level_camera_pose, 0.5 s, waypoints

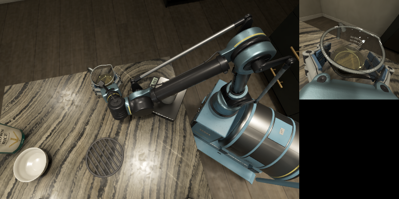R -260 766 421, -44 42 79, 88 1 48, 111. Camera 811, -2 93 37, 100 2 0
R435691355456542579588501548111

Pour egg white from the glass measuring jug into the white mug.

R439677352456542579587501549102
